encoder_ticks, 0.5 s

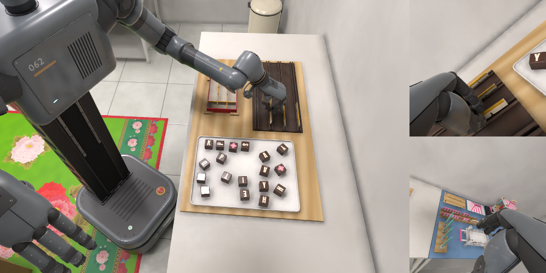R joints 28 76 17 119 -102 102 -148, 462 -258 455, 1 -1 -100, 100 0 1, 96, tips 17 -13 122, 29 106 123, 6 107 125, -18 107 121. L joints -5 34 -3 107 8 -69 43, 528 450 56, -1 1 -100, -87 -49 0, 0, tips 16 -39 123, 24 -53 124, 6 -54 124, -13 -41 60. Torso joints 711. Camera 731 -229 890, -34 44 -83, 82 57 -3
2364,2916,2244,3401,888,3214,359,96,17,-13,122,29,106,123,6,107,125,-18,107,121,1988,2437,2012,3262,2137,1265,2536,0,16,-39,123,24,-53,124,6,-54,124,-13,-41,60,711

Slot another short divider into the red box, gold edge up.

2361,2915,2246,3398,886,3213,358,96,17,-13,122,29,106,124,6,107,125,-18,107,121,1754,2605,2152,3448,2565,1403,2095,0,18,-49,119,23,-46,122,6,-50,122,-13,-42,56,711
